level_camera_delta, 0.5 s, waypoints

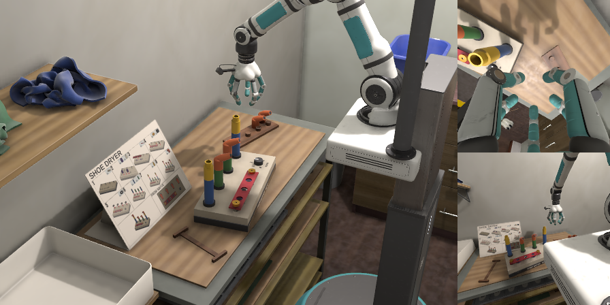R 64 1117 2167, 1 100 0, 68 -1 73, 61, tips 0 -38 147, 37 -12 147, 22 31 146, -22 31 147, -37 -12 147. Base. Camera 1370, 0 53 85, 100 0 0

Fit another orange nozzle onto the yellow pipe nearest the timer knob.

R558565680497527502501t500500500i500500500m500500500r500500500l500500500 B500500500
